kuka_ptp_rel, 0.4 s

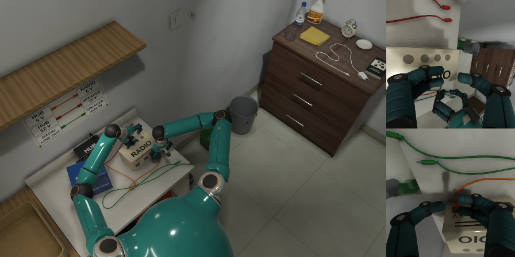R joints 106 74 -86 115 82 -75 -26, 500 -225 76, 15 -6 -99, -4 100 -7, 21, tips 0 -20 130, 12 18 131, -12 19 130. L joints 101 22 -48 70 -108 72 -15, 609 -150 169, 22 -54 -81, 15 -81 57, 22, tips 0 20 129, 12 -19 130, -12 -19 131. Torso joints 400. Base. Camera -381 193 1553, 50 -35 -80, -58 -82 0

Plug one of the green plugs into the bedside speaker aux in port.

R: PTP_REL {A1 -6.69, A2 7.85, A3 0.73, A4 8.04, A5 -5.79, A6 4.26, A7 31.28}
R: GRIP(21.5)
L: PTP_REL {A1 -0.99, A2 -0.36, A3 -0.31, A4 -0.60, A5 -0.03, A6 -0.68, A7 -0.54}
SET_torso({t1 5.2})
